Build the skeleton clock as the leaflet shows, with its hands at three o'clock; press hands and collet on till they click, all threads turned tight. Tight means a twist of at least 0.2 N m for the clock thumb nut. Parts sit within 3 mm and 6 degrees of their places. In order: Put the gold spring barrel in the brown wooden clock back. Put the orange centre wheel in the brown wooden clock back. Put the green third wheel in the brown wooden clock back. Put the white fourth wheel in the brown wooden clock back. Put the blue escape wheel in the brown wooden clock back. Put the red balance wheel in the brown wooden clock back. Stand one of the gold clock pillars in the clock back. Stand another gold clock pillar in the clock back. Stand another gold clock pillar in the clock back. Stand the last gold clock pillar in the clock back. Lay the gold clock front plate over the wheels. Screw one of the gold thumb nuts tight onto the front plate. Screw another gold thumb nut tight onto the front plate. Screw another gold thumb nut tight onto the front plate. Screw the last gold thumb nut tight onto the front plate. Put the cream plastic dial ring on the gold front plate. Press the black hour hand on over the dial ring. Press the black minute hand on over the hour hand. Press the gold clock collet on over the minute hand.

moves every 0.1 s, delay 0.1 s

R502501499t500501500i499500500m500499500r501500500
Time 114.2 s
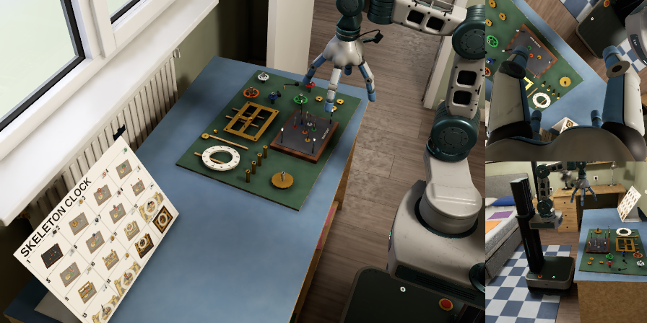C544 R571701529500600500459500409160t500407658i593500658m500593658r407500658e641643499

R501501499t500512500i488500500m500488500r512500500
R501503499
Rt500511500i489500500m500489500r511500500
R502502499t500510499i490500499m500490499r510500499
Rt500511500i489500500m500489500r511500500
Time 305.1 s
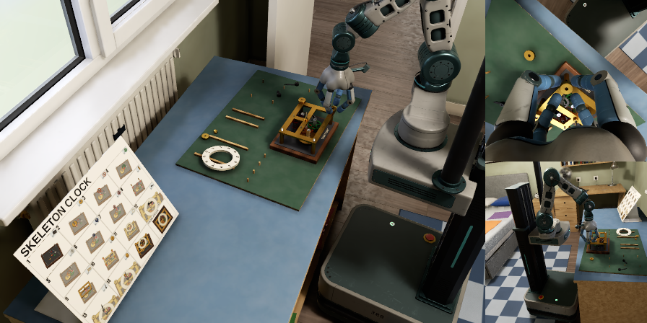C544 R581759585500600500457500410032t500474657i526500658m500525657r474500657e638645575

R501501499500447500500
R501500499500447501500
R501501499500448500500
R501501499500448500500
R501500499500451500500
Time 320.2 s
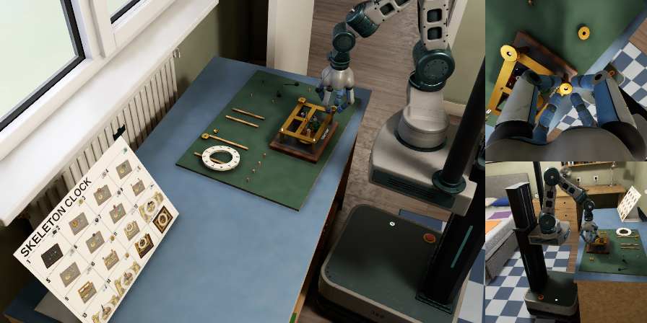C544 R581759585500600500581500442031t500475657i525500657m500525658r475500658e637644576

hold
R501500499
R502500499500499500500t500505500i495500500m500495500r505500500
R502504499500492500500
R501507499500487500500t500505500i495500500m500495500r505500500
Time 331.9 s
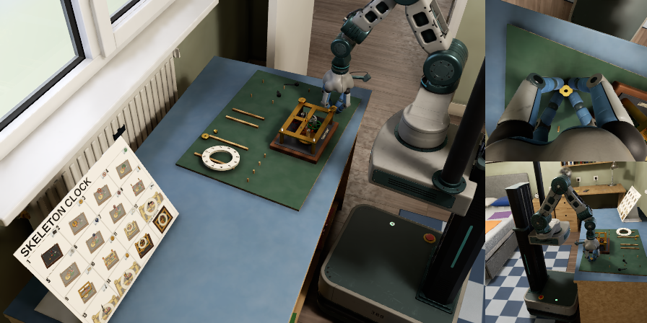C544 R588780610501600500422501438020t500481658i519500658m500520657r480500658e627655589

R500491499
R501483499
R501478499500496500500
R501476499500489500500
R501475499500484500500
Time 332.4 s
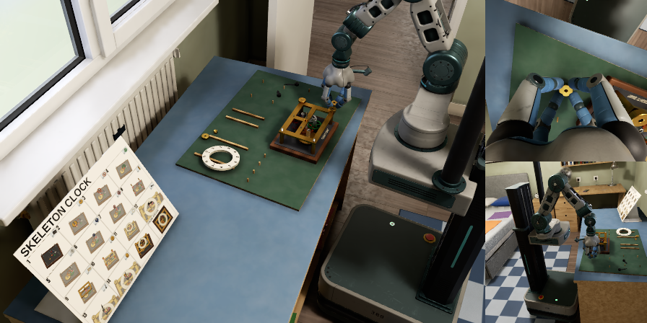C544 R587773610500600500424500434020t500481657i519500658m500520657r480500658e631652587

R501474498500481500500
R500475496500481500500
R498476493500481500500
R496478489500481500500
R495481484500481500500
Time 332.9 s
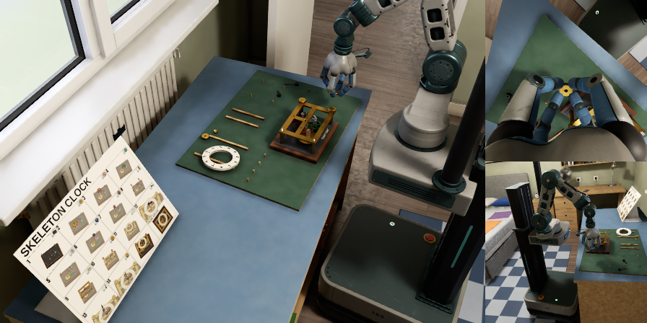C544 R587760609500600500448500415020t500481657i519500658m500520657r480500658e639647582

R494485481500481500500
R492490478500481500500
R491494476500481499500
R491497475500482499500i493501497r508501497
R491499475499482500500i493501497r508501497
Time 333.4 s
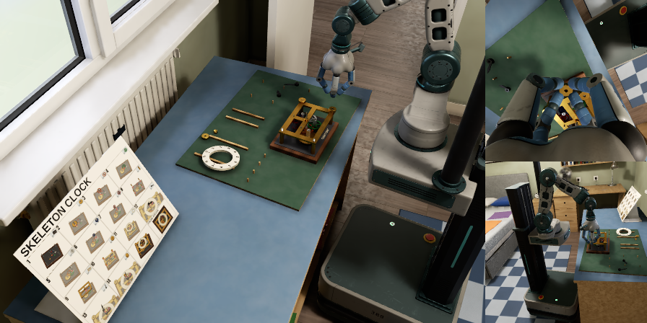C544 R582753598500600501484501401020t500481657i519500658m500520657r480500658e642644578

R492500475499481500500i493501497r508501497
R491500474500481500500i493501497r508501496
R491500474500481500500i493501497r508501496
R491500475499481500500i493501497r508501496
R492500475499481500500t500503499i492501497r508501497
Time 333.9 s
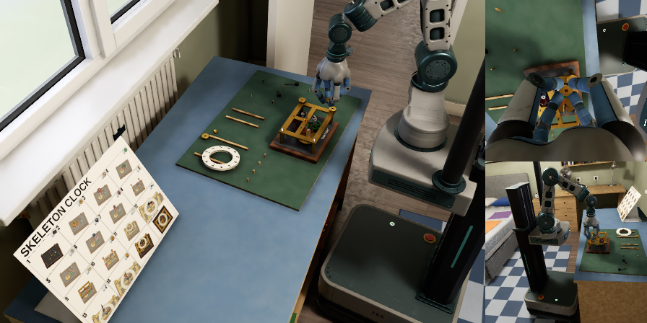C544 R577752584500600500518500402020t500481657i519500658m500520657r480500658e639644576

R491500475500482501500i492501497r508501497
R491499475500482501500i492501497r508501497
R491499474500481500500i492501496r508501496
R491500475500481500500i492501496r508501496
R492500475500481500500i492501496r508501496e478506495
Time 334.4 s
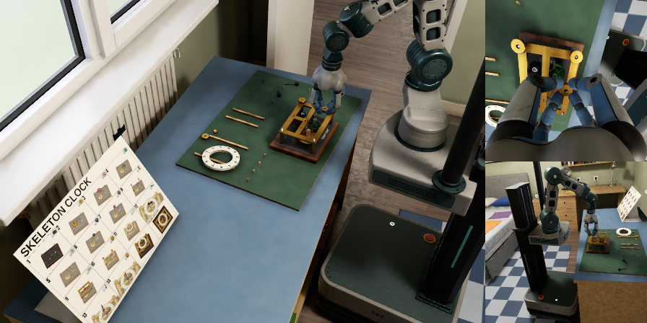C544 R572752572500600500551500414020t500480658i519500658m500520657r480500658e635644574

R492500475500481500500i492501497r508501497
R492500474500482500500i492501497r508501497
R490500474499481501500i492502497r508501497
R491500475499481501500i492502496r508502496
R492500475500481500500i492502496r508502496
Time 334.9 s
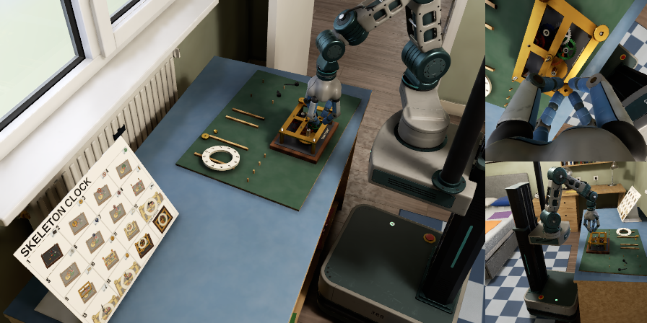C544 R566752559500600500577500437020t500480658i519500658m500520657r480500658e629645571

R492500476500482500500i492502496r508502496
R492500477500484500500i492502497r508502497
R495500482500487500500i492502497r508502497
R496500487500491500500i492502497r508502497
R499500493500495501500i492502496r508502496
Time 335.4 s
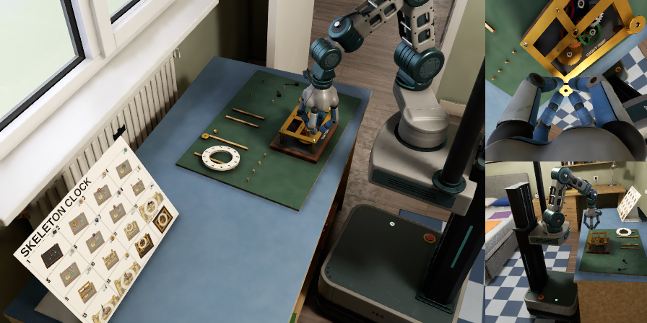C544 R562751548500600500592500461020t500480658i519500658m500520657r480500658e622645567

Ri492502496r508502496
Ri492502496r508502496
R501501499i492502496r508502496
Ri492502497r508502497
R501501499500499500500t500506497i488502494m500489495r512502494
R502502499500497500500t500508496i486502493m500487494r514502493
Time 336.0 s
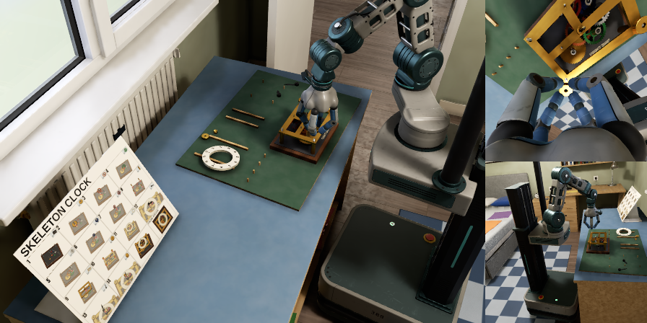C544 R562751547499600500593501464020t500480658i519500658m500520657r480500658e622646567

R502503499500493500500i486502493r514502493
R501505499500489500500t500507497i486502493m500487494r514502494
R501507500500485500500i486502493r514502494
R501508499500483500500i486502493r514502494
R501508499500482500500i486502493r514502493
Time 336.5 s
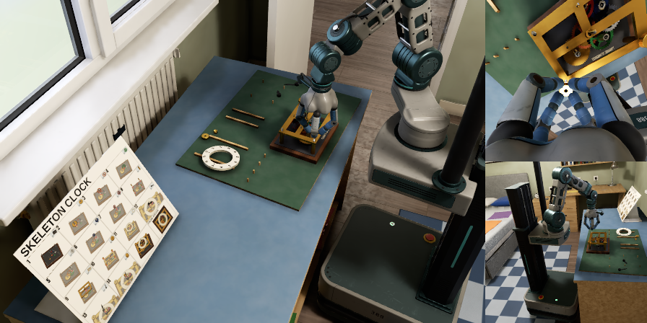C544 R562754547500600500598500482019t500481657i518500658m500519657r481500657e620646567

R502508499500482500500i486502493r514502493
R502507499500484500500i486502493r514502493
R502506499500488500500i486502493r514502493
R501507499500493500500i486502493r514502493
R501508499i486502493r514502493
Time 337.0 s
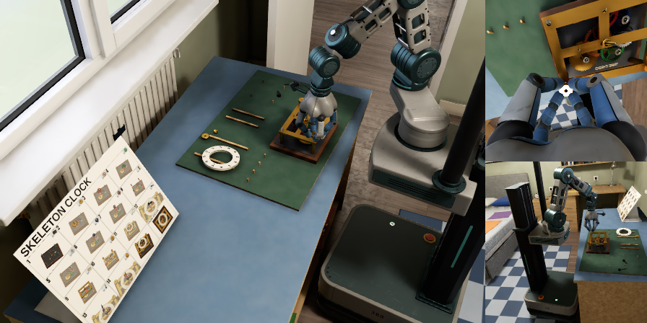C544 R562757547500600500600500510019t500481657i518500658m500519657r481500657e618646566

R501508499i486502493r514502493
R502507499i486502493r514502493e489507499
R502505500501512500500i486502493r514502493e491507499
R501502500500534501500i486502493r514502493e491507500
R501502499500550500500i486502493r514502493
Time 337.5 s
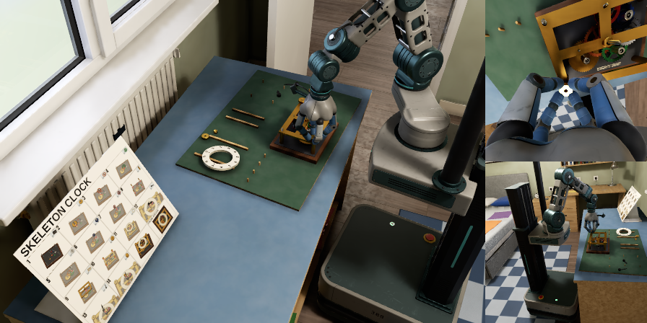C544 R562760547500600500600500498019t500481657i518500657m500519657r481500657e616648565

R501502499500556500500i486502493r514502493
R501502499500557500500i486502493r514502493
R501502500500557500500i486503493r514502493
R501502500500557500500i486503493r514503493e492508500
R501502500500557500500i486503493r514503493
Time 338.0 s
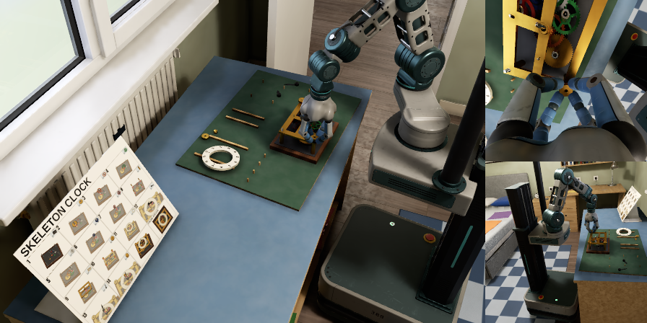C544 R562760547500600500552500414019t500481657i518500657m500519657r481500657e617648565

R501501500500557500500i486503493r514503493
R500502500500557500500t500506497i486503493r514503493
R501502500500557500500i486503493r514503493
R501501500500557500500i486503493r513503494e492509499
R500502500500556499500t500506498i486503493r513503494
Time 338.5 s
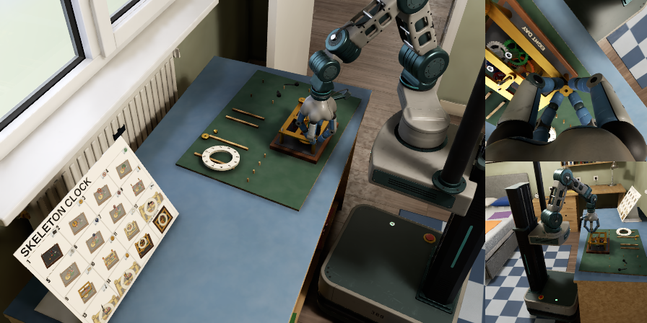C544 R562760546500600500453499412019t500481657i518500658m500519657r481500657e618649565

R501501500500556500500i486503493r513503494
R501501500500557500500i486503493r514503494
R501502500500557500500i486503493r513503493
R501502500500557500500i486503493r514503494e492509500
R501501500500557500500i486503493r514503493
